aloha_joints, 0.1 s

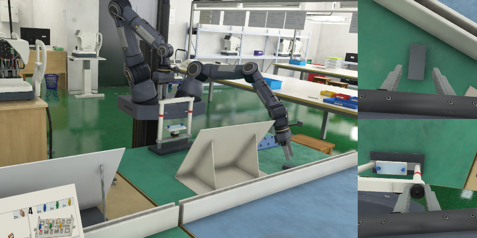R joints 3 1 23 134 -24 54 -160, 279 -169 1048, 1 0 -100, 27 -96 0, 26. L joints 19 76 23 49 -71 45 -126, 720 308 822, 36 19 -91, 47 -88 0, 59. Torso joints 584. Base. Camera 1701 -1028 1389, -80 54 -26, 54 84 7
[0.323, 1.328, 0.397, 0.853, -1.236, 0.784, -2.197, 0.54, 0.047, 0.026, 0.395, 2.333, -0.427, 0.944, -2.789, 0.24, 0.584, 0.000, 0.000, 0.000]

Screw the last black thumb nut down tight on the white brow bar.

[0.323, 1.328, 0.397, 0.852, -1.236, 0.785, -2.197, 0.54, 0.045, 0.027, 0.390, 2.333, -0.429, 0.944, -2.689, 0.00, 0.584, 0.000, 0.000, 0.000]
